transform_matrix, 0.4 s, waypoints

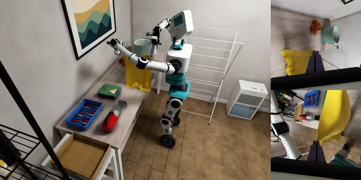R 287 136 408, -1 69 -72, 6 -72 -69, 2. L 570 156 403, 1 -75 -66, 0 -66 75, 2. Base. Camera -75 1512 1111, 28 -73 -62, -93 -36 0
right matrix: 0.998 0.059 -0.007 0.287 0.048 -0.723 0.689 0.136 0.036 -0.688 -0.725 0.408; gripper: 0.002
left matrix: 1.000 0.000 0.013 0.570 0.010 -0.664 -0.748 0.156 0.009 0.748 -0.664 0.403; gripper: 0.002
base: 0.000 0.000 0.000

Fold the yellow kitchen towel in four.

right matrix: 0.999 0.049 -0.004 0.287 0.040 -0.767 0.640 0.103 0.029 -0.640 -0.768 0.383; gripper: 0.000
left matrix: 1.000 0.000 0.012 0.571 0.008 -0.689 -0.725 0.124 0.009 0.725 -0.689 0.377; gripper: 0.000
